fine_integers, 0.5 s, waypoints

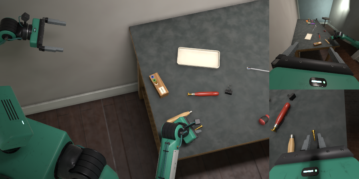R 464 -571 16, 50 -45 -74, -67 -74 0, 26. L 536 67 347, 34 -90 -27, -94 -32 -10, 110. Camera -119 -528 1560, 39 17 -90, 35 -94 -3
46422,-57109,1565,25311,-9671,9784,2589,53635,6668,34661,16559,-12826,13496,11000

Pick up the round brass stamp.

46425,-57124,1556,25331,-9662,9750,0,53690,6627,34634,16556,-12827,13501,11000
